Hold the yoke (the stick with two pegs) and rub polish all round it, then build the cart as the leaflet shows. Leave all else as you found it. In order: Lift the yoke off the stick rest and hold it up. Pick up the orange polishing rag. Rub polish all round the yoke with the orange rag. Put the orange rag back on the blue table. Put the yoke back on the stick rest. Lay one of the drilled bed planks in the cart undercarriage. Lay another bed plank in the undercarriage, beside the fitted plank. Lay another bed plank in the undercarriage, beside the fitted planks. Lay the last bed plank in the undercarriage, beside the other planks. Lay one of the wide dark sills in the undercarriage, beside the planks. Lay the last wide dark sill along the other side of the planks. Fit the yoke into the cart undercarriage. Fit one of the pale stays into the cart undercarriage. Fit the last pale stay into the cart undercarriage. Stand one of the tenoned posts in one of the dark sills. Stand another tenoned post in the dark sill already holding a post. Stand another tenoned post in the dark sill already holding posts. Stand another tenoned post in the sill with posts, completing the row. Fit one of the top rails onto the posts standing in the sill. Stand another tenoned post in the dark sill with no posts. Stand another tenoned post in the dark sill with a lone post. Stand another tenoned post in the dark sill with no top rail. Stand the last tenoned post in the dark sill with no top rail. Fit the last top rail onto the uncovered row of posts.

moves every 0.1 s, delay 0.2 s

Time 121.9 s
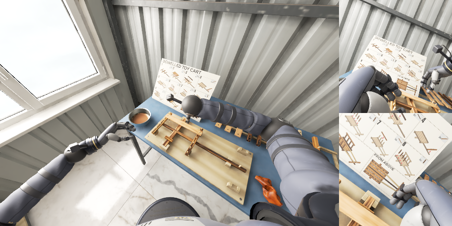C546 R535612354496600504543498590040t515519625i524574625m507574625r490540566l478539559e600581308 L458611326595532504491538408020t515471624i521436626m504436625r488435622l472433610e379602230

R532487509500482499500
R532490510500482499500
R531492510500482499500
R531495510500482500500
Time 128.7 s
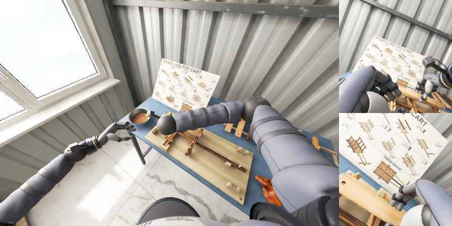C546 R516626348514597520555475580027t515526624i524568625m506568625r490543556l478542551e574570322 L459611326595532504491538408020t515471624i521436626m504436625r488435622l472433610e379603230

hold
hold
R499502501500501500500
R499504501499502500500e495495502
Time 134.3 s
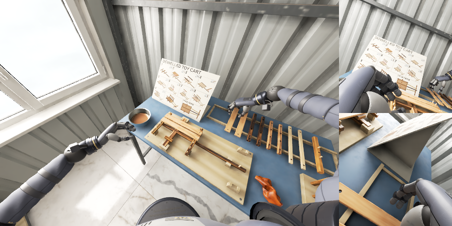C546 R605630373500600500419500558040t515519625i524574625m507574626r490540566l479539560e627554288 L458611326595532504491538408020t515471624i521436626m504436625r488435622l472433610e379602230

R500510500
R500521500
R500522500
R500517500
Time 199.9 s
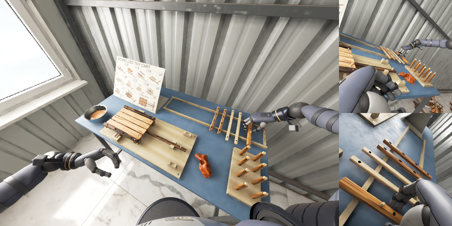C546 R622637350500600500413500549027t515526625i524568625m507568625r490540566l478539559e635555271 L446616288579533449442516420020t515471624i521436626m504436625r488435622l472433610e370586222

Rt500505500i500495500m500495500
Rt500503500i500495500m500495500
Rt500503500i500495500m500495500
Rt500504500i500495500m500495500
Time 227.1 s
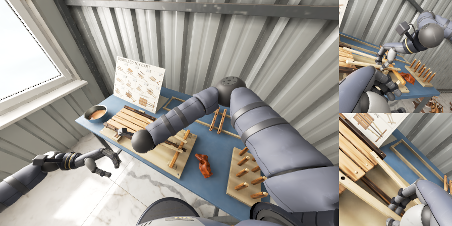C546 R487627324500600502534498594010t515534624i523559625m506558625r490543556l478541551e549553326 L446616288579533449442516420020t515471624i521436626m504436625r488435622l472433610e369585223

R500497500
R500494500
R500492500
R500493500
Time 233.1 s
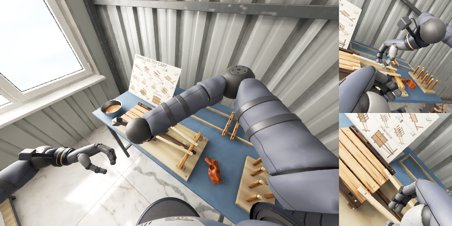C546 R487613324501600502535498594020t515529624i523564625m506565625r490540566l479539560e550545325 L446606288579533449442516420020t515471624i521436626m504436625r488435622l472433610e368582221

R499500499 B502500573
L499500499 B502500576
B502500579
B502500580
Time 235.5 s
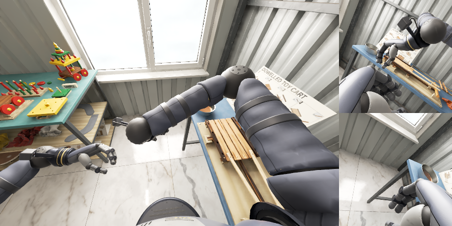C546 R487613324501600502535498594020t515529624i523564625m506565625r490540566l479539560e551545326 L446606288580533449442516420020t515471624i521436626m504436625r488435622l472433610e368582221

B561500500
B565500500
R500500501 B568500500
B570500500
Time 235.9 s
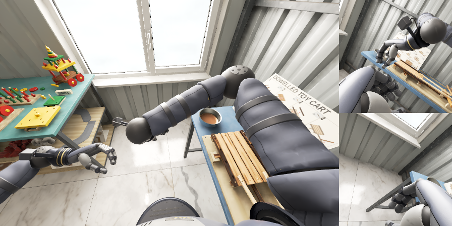C546 R487613324501600502535498594020t515529624i523564625m506565625r490540566l479539560e551545322 L446606288579533449442516420020t515471624i521436626m504436625r488435622l472433610e369582217

B570500500
B569500500
B568500500
B565500500
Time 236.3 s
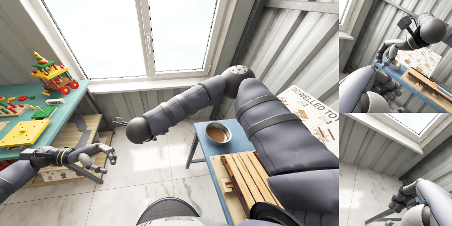C546 R487614324501600501535498594020t515529624i523564625m506565625r490540566l479539560e551545325 L446606288579533449442516420020t515471624i521436626m504436625r488435622l472433610e369582221

B561500500
B557500500
B552500500
B546500500
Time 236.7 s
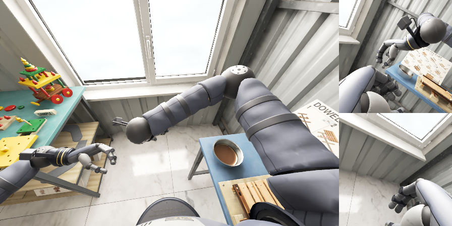C546 R487614324501600501535498594020t515529624i523564625m506565625r490540566l479539560e551545322 L446606288579533449442516420020t515471624i521436626m504436625r488435622l472433610e369582218

B538500500
B531500500
B523500500
L500499498 B515500500
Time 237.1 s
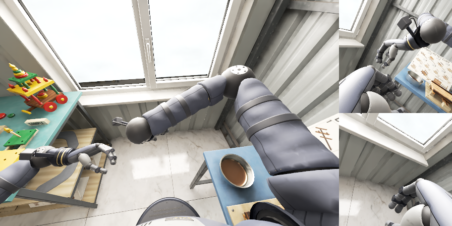C546 R487614324501600501535498594020t515529624i523564625m506565625r490540566l479539560e551545325 L446606288579533449442516420020t515471624i521436626m504436625r488435622l472433610e369582220

hold
B501500498
R500499498501500500500 B499500492
B499500485
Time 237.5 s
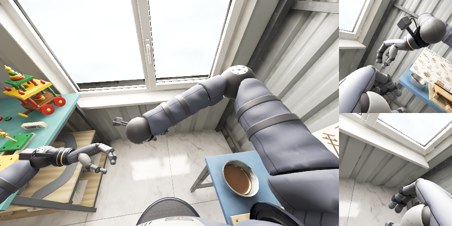C546 R487613324501600502535498594020t515529624i523564625m506565625r490540566l479539560e550545326 L446606288579533449442516420020t515471624i521436626m504436625r488435622l472433610e369582221

B500500479
R501500501 B500500473
R501500500 B500500467
L501500500 B499500462
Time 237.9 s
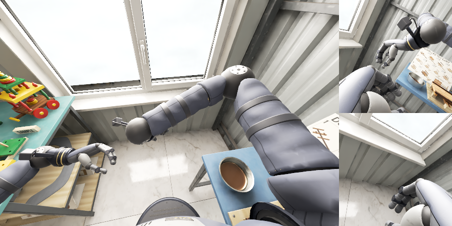C546 R487614324501600502535498594020t515529624i523564625m506565625r490540566l479539560e549545326 L446606288580533449442516420020t515471624i521436626m504436625r488435622l472433610e369582219

B499500457
R501500500 B499500452
B500500446
B500500441
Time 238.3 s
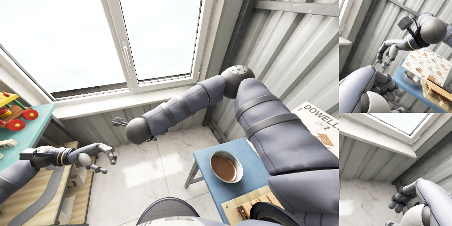C546 R487613324501600502535498594020t515529624i523564625m506565625r490540566l479539560e548545327 L447606288579533449442516420020t515471624i521436626m504436625r488435622l472433610e369582218

R501500500 B500500437
B499500434
B499500430
B499500426
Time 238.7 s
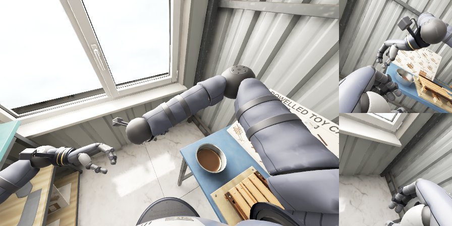C546 R487614324501600502535498594020t515529624i523564625m506565625r490540566l479539560e551545325 L447606288579533449442516420020t515471624i521436626m504436625r488435622l472433610e369582221

B499500423
B499500421
R501500500 L501500500 B500500419
B500500417
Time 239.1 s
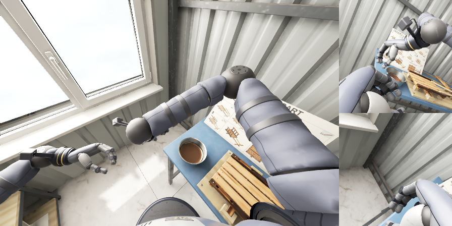C546 R487614324501600502535498594020t515529624i523564625m506565625r490540566l479539560e548545327 L447606288579533449442516420020t515471624i521436626m504436625r488435622l472433610e369582217

B499500416
B499500415
B499500415
B499500415
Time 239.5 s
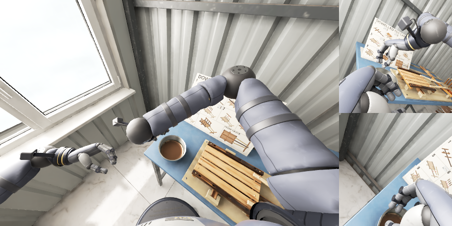C546 R488614324501600502535498594020t515529624i523564625m506565625r490540566l479539560e551545325 L447606288579533449442516420020t515471624i521436626m504436625r488435622l472433610e369582221

B499500416
B499500417
B499500418
B499500420
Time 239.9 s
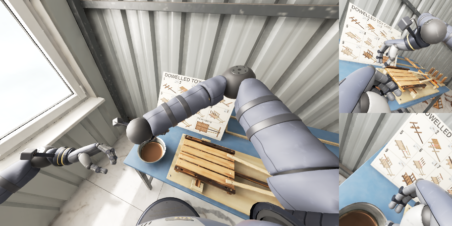C546 R488614324501600502535498594020t515529624i523564625m506565625r490540566l479539560e551545325 L447606288579533449442516420020t515471624i521436626m504436625r488435622l472433610e369582221

B500500423
B500500426
B499500429
B499500432
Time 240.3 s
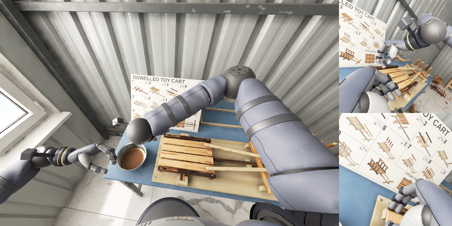C546 R488614324501600502535498594020t515529624i523564625m506565625r490540566l479539560e548545327 L447606288579533449442516420020t515471624i521436626m504436625r488435622l472433610e369582217

R500499499 L500499499 B499500436
B499500441
B500500446
B500500451
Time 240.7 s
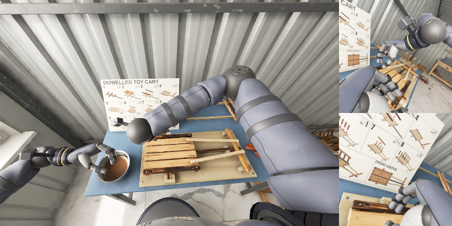C546 R487613324501600502535498594020t515529624i523564625m506565625r490540566l479539560e551545325 L447606288579533449442516420020t515471624i521436626m504436625r488435622l472433610e368582221

B499500456
B499500461
R499500499 B500500466
B500500472
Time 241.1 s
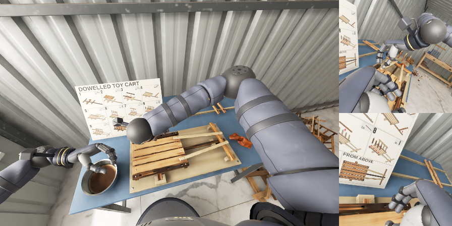C546 R487613324501600502535498594020t515529624i523564625m506565625r490540566l479539560e551545325 L447606288579533449442516420020t515471624i521436626m504436625r488435622l472433610e369582221

L499500500 B500500479
B500500485
B500500491
L500500499
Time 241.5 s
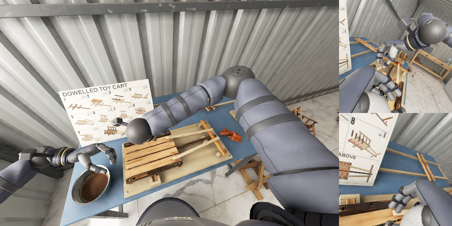C546 R487614324501600502535498594020t515529624i523564625m506565625r490540566l479539560e550545325 L446606288579533449442516420020t515471624i521436626m504436625r488435622l472433610e368582221

hold
hold
Rt500499500i500501500
Rt500494501i500508502m500496497
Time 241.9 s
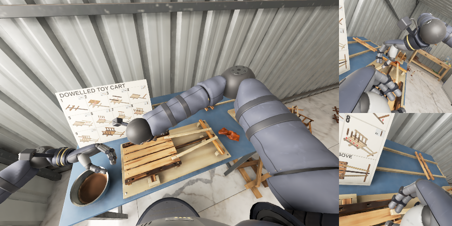C546 R487614324501600502535498594020t515529624i523564625m506565625r490540566l479539560e551545325 L446606288579533449442516420020t515471624i521436626m504436625r488435622l472433610e369582221

Rt500482502i498521503m499484484
Rt500470501i495531501m499478465
Rt500468499i495528498m500485461
Rt500477497i494519496m501498471
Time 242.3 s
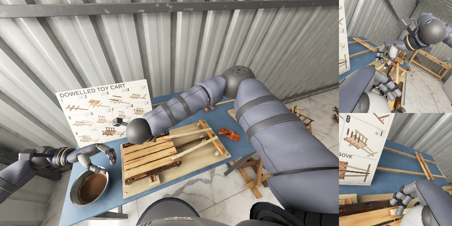C546 R487614324501600502535498594048t515505626i520592628m505544597r490540566l479539560e551545325 L446606288579533449442516420020t515471624i521436626m504436625r488435622l472433610e369582221

Rt500488497m501501485
Rm500501493
hold
Rm500500499
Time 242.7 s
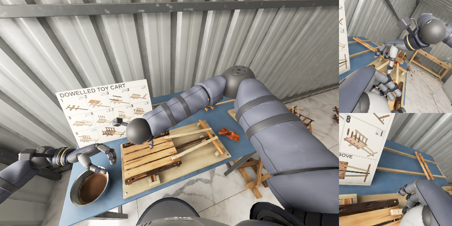C546 R487614324501600502535498594070t515488623i516603625m506544575r490540566l479539560e551545325 L446606288579533449442516420020t515471624i521436626m504436625r488435622l472433610e368582221

hold
R501500500
hold
hold
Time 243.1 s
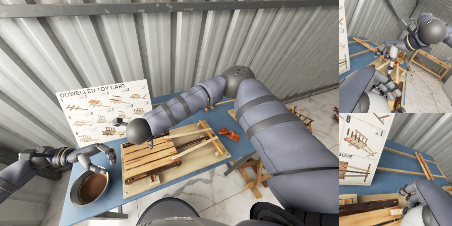C546 R487614324501600502535498594071t515488623i515603625m506544574r490540566l479539560e551545325 L446606288579533449442516420020t515471624i521436626m504436625r488435622l472433610e369582221

R516494507500498500500t500509502i499496501 L493500512496497503500
R532489515500496500500t500517502i499488501 L485500524491494507500
R543489521500495500500t500515501i500488500 L483499529488492509500
R548492523499494500500t500510500i500491499e560488491 L484500528487491510500
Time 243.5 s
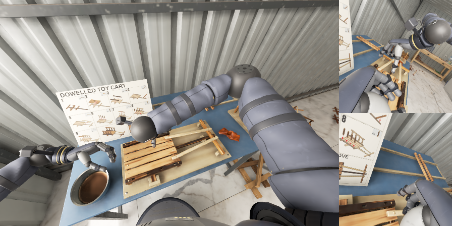C546 R494611328501600502532497595059t515497625i515597626m506544574r490540566l479539560e560543326 L443606293580533450445508417020t515471624i521436626m504436625r488435622l472433610e368581224

R549493523500494500500t500509499i500491499e564489486 L484500527487490510500
R548494522500494500500t500512500i500488500e562494481 L484500526487490510500
R549495522500494500500t500511500i500487500e561496475 L484500526487491510500
R549495523500493500500t500510500i500488500e559497470 L484500526487491510500
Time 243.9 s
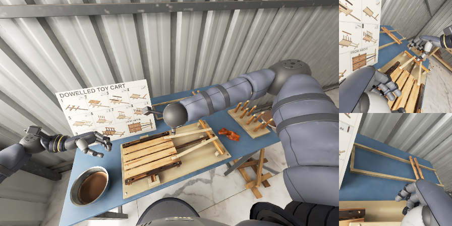C546 R518608338501600502522498597034t515513625i515580625m506544574r490540566l479539560e586539320 L435606307582536455460480411020t515471624i521436626m504436625r488435622l472433610e366577230

R549496523500493500500t500509500i500488500e554502467 L484499527487491510500
R549497523500493500500t500509500i500490500e550504464 L484499526488491509500
R549497523500493500500t500509500i500495500e545506462 L486500523490493507500
R549497523500493500500t500504500i500497500e539508462 L488500519493495506500
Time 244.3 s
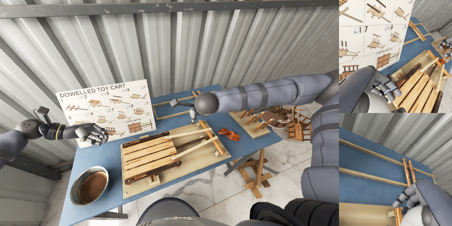C546 R536607347500600501513499599017t515523625i515567625m506544574r490540566l479539560e610539305 L429606317582539458474461412020t515471624i521436626m504436625r488435622l472433610e366578237

R549497523500493500500t500500499e533507463 L493500511
R549498523500493500500t501504499i501493499m500500499r500500499l500500499 L498500503499499501500
R548498523500492500500t500502500i500499500m500499500r499500500l501500500
R548498523500492500500t500504500i500497499
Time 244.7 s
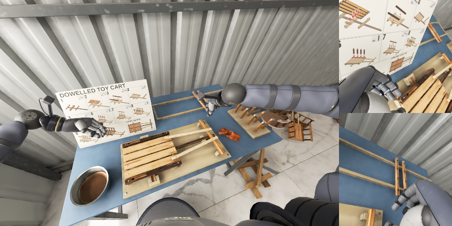C546 R558605357500600501502499600011t515528624i515563625m506544574r490540566l479539560e625542289 L425606323582541460481453414020t515471624i521436626m504436625r488435622l472433610e367579242

R549498523500493500500t500500501i499503500m500500501l500500501
R549499523500493499500t500499500
R549499523500493499500r501500500e506500488
R549500523500493500500l500500499
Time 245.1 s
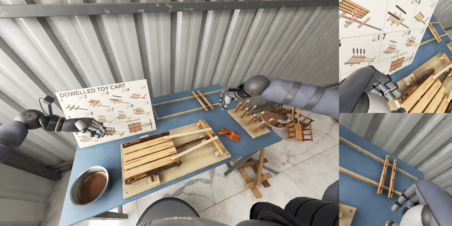C546 R579605367500600500491500600008t515530624i515563625m506543575r489540566l478539560e631546279 L426606323582541460481453414020t515471624i521436626m504436625r488435622l472433610e367579242

R548499523500493500500
R549501523500493500500
R549501524501493500500
R548502523501493499500
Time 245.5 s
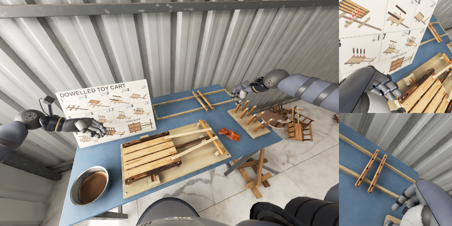C546 R601605378499600500480500598010t515529624i515564625m506544575r490540566l478539559e631546279 L426606323582541460481453414020t515471624i521436626m504436625r488435622l472433610e367579242

R548503522500493499500
R546504521500494499500
R538506518500496500500
R527508513500497500500
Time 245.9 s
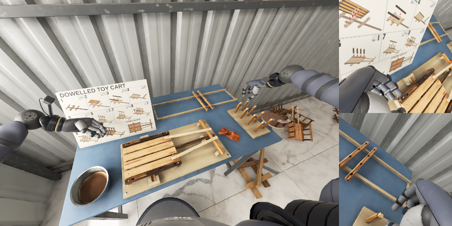C546 R624606388500600500470500595010t515529624i515564625m506544575r490540566l478539559e627549286 L426606323582541460481453414020t515471624i521436626m504436625r488435622l472433610e367579242

R515505507e491503512
Re497498503
R501499500501500499500
R500500499
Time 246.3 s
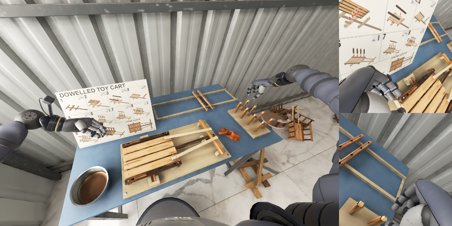C546 R629608391499600500468500595010t515529624i515564625m506544575r490540566l478539559e623550292 L426606322582541460481453414020t515471624i521436626m504436625r488435622l472433610e367579241

hold
hold
R500509501
R499518501
